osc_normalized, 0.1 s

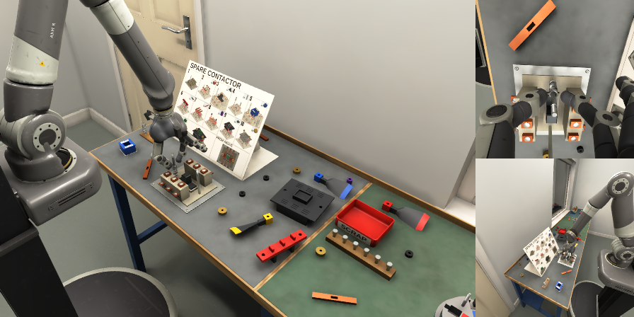R 420 -36 77, 5 0 -100, 100 -4 5, 19, tips 0 -23 176, 30 100 174, 0 19 178, -30 106 171. Base. Camera -163 -877 831, 58 55 -60, 68 -74 -1

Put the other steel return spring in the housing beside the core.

[0.002, 0.001, 0.083, 0.000, 0.000, 0.000, 0.74, 0.000, 0.000, 0.000, 0.000, 0.024, -0.019, 0.000, 0.000, 0.000, 0.000, 0.018, -0.013, 0.000, 0.000, 0.000]
